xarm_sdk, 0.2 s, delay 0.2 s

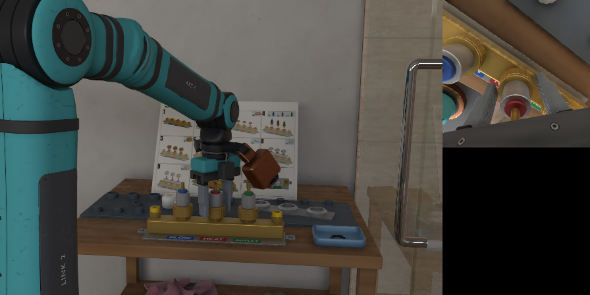R 528 -292 65, 0 0 -100, 56 -83 -1, 57. Camera -603 -155 421, 97 -13 -19, -13 -99 1
arm.set_servo_cartesian([528.5, -291.6, 64.8, -179.7, 0.0, 33.8])
arm.set_gripper_position(438)

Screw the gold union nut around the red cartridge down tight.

arm.set_servo_cartesian([528.3, -291.7, 64.6, -180.0, -0.1, 89.8])
